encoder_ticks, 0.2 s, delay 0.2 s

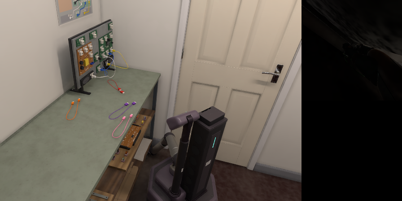R joints 31 103 21 54 -71 -57 12, 726 -45 -11, 67 33 -67, 60 30 74, 29, tips 69 88 87, 32 127 111, 5 136 117, -21 129 112, -46 108 97. Torso joints 12. Base. Camera -660 954 1667, 64 -55 -53, -62 -78 7
2399,3222,2290,2659,1245,1395,2185,29,69,88,87,32,127,111,5,136,117,-21,129,112,-46,108,97,12,0,0,2048

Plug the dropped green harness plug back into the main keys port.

2400,3222,2291,2659,1245,1395,2185,19,68,88,87,31,118,116,5,124,124,-19,119,118,-44,102,100,12,0,0,2048
